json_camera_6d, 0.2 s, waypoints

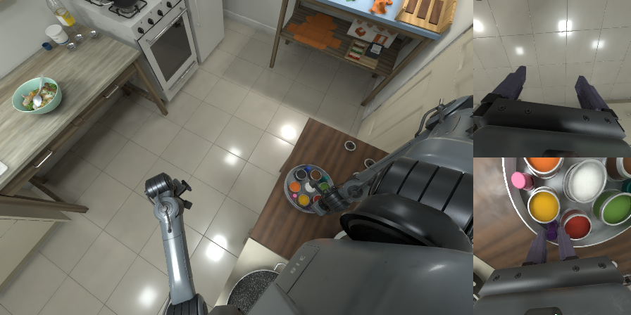R 351 224 853, 0 37 93, 76 -60 24, 25. L -240 166 785, 0 36 93, -69 67 -26, 94. Base. Camera 940, 0 -36 -93
{"right": {"position": [0.351, 0.224, 0.853], "rotation": [-0.647, -0.711, 0.277, 0.763, -0.601, 0.239], "gripper": 0.025}, "left": {"position": [-0.240, 0.166, 0.785], "rotation": [0.720, 0.647, -0.252, -0.694, 0.671, -0.261], "gripper": 0.094}, "base": [0.000, 0.000, 0.000]}

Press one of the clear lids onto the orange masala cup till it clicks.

{"right": {"position": [0.363, 0.217, 0.831], "rotation": [-0.646, -0.711, 0.278, 0.763, -0.600, 0.239], "gripper": 0.025}, "left": {"position": [-0.240, 0.165, 0.785], "rotation": [0.720, 0.647, -0.252, -0.694, 0.671, -0.261], "gripper": 0.094}, "base": [0.000, 0.000, 0.000]}
